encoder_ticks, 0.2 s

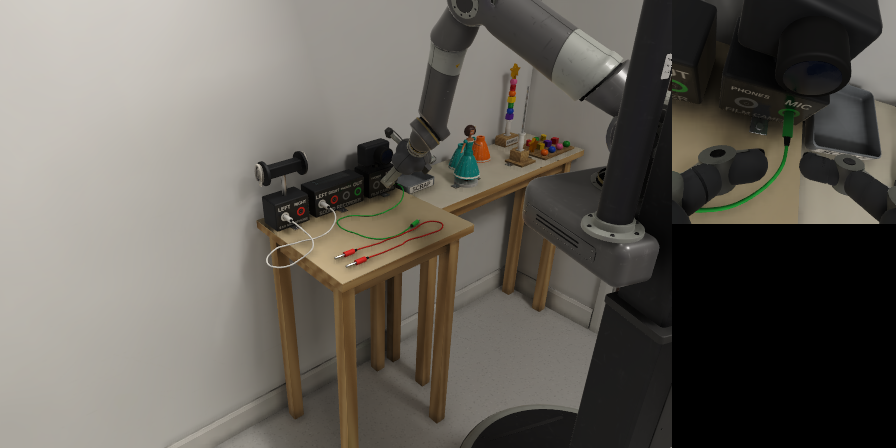R joints -41 51 -24 110 17 -19 85, 718 183 82, 69 0 -72, 35 -87 34, 24, tips 0 -25 158, 30 123 159, 0 22 160, -30 121 160. Torso joints 791. Camera -629 768 703, 85 -24 -47, -29 -96 -4
1580,2626,1780,3294,2238,1828,3016,24,0,-25,158,30,123,159,0,22,160,-30,121,160,791

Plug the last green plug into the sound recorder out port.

1495,2622,1712,3319,2248,1869,2962,24,0,-25,158,30,125,157,0,22,159,-30,125,156,791
